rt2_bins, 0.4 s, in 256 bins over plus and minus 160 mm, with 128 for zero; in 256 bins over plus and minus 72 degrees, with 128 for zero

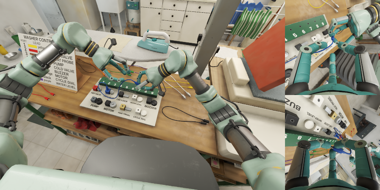R 502 78 975, 0 71 -71, 0 71 71, 12, tips 0 -13 132, 12 7 132, -13 7 132. L 502 143 1050, 0 -71 -71, 0 -71 71, 33, tips 0 24 147, 21 -12 147, -22 -12 147. Base. Camera 102 10 1408, 62 7 -78, 12 -99 0

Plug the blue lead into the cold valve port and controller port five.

0 128 128 128 128 128 128 255 128 128 128 128 128 128 128 128 128 127 120 130 130 127 129 194 128 128 128 128 128 128 128 128 128 128 128 128
